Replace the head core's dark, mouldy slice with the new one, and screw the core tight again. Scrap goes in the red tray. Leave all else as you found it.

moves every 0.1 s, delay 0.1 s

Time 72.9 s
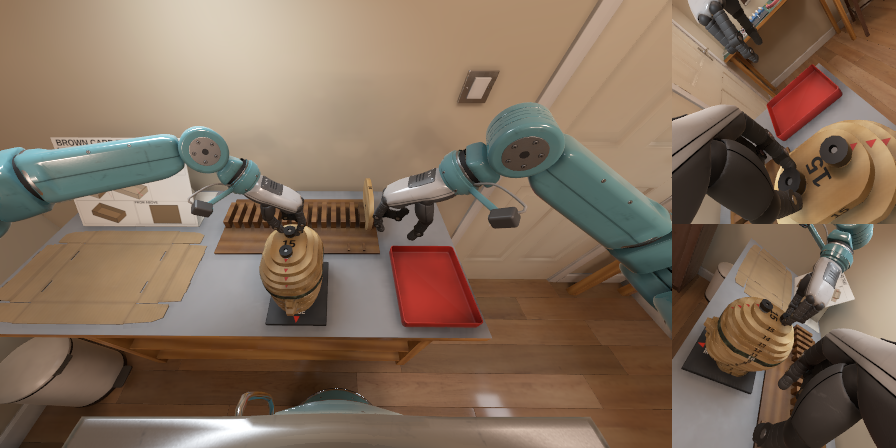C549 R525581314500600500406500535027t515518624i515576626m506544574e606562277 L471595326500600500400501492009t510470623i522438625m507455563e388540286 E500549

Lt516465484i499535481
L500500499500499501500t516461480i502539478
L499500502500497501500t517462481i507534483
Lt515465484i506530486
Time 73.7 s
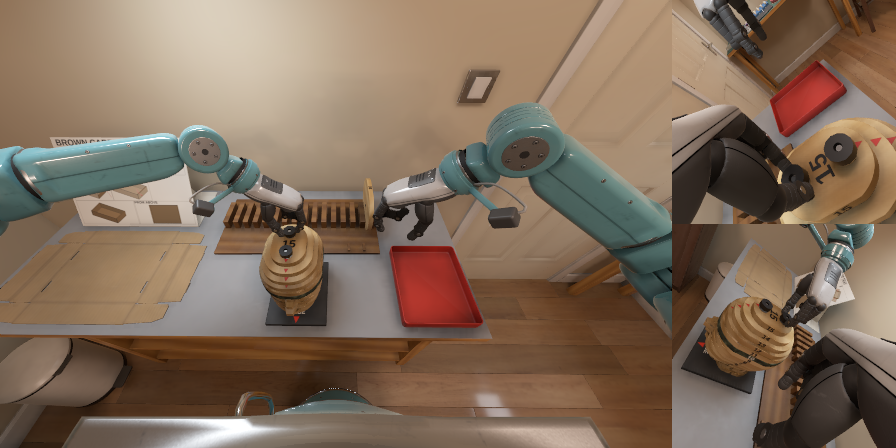C549 R525581314500600500406500535027t515518624i515576626m506544574e606562277 L471595326500600500401500489009t525469624i515436625m507455563e388540286 E500549

Lt500475490
L500500496499494500500t498479493i502523491
L500500494499479501500t499481494i496524490
L500500495500466501500t499482494i497522491
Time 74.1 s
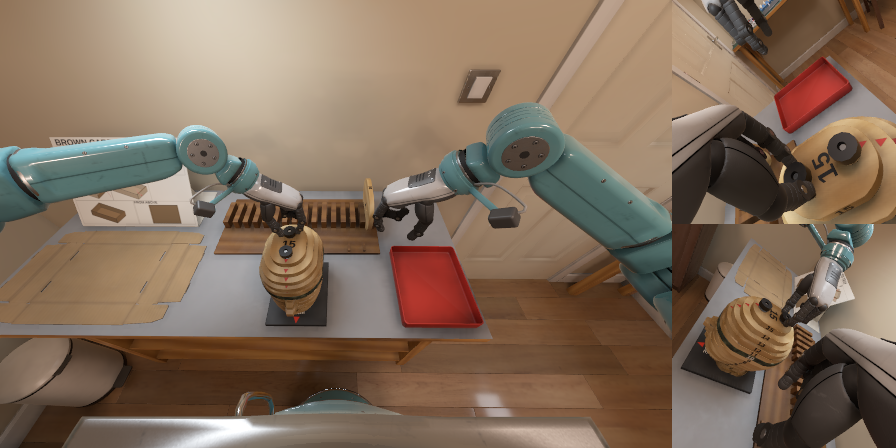C549 R525581314500600500406500535027t515518624i515576626m506544574e606562277 L471595326500600500403500476010t521470624i515436625m507455563e387538285 E500549

L500500498500460500500t502483494i502517494
L500500498499459499500t502485495i502516495
L500500498500457500500
L501500499500454500500t502486496i502516495
